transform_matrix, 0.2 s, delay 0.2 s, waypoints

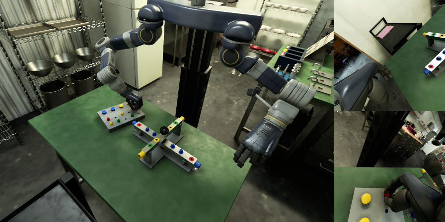R 267 -188 896, 0 0 -100, -58 82 1, 5, tips 15 35 123, 24 55 126, 7 55 126, -10 40 60, -21 40 54. L 442 377 1059, 0 -1 -100, -94 35 -1, 37, tips 15 -21 125, 23 -72 125, 6 -73 125, -10 -40 66, -21 -39 60. Base. Camera 881 301 1527, -69 -33 -64, -48 88 6
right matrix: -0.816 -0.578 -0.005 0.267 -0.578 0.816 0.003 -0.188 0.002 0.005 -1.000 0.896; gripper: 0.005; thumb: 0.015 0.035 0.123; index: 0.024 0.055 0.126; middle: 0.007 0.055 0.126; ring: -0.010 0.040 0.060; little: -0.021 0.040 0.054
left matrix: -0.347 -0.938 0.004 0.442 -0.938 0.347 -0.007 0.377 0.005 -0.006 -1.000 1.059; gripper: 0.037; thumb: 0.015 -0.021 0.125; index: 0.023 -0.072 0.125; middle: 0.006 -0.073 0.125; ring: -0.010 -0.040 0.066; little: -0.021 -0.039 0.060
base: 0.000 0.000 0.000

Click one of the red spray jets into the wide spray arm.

right matrix: -0.816 -0.578 -0.004 0.284 -0.578 0.816 0.002 -0.173 0.002 0.004 -1.000 0.929; gripper: 0.000; thumb: 0.017 0.055 0.116; index: 0.021 0.044 0.121; middle: 0.006 0.044 0.120; ring: -0.010 0.041 0.057; little: -0.021 0.040 0.053
left matrix: -0.353 -0.935 0.006 0.442 -0.936 0.353 0.000 0.377 -0.002 -0.006 -1.000 1.059; thumb: 0.015 -0.020 0.124; middle: 0.006 -0.073 0.126; ring: -0.010 -0.040 0.065
